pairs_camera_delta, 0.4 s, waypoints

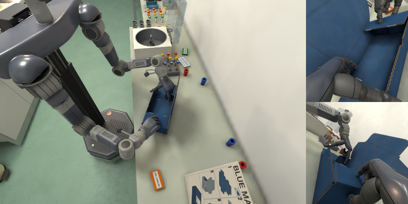R 7 122 838, 39 8 92, 50 -85 -14, 30, tips 13 15 124, 15 76 125, 6 44 72, -10 40 64, -21 40 58. L 82 -41 992, 0 65 76, -60 -60 52, 83, tips 77 27 98, 21 -98 125, 6 -43 72, -10 -40 66, -21 -39 60. Base. Camera 838, 0 -57 -82

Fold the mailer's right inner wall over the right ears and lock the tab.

R: position x=+2 y=-2 z=+10 rotation rx=-10.6 ry=-11.9 rz=-2.9 grip=-14 thumb thumb_x=+1 thumb_y=+9 thumb_z=+0 index index_x=+1 index_y=-4 index_z=+0 middle middle_x=+0 middle_y=+0 middle_z=-5 ring ring_x=+0 ring_y=+1 ring_z=-3 little little_x=+1 little_y=+1 little_z=-3 | L: position x=-1 y=+8 z=+10 rotation rx=+0.5 ry=-1.1 rz=+0.0 grip=-3 thumb thumb_x=-1 thumb_y=-3 thumb_z=+3 index index_x=+0 index_y=+0 index_z=+0 middle middle_x=+0 middle_y=+0 middle_z=+2 ring ring_x=+0 ring_y=+0 ring_z=-1 little little_x=+0 little_y=+0 little_z=+0 | base forward=+0 left=+0 turn_left=+0.0
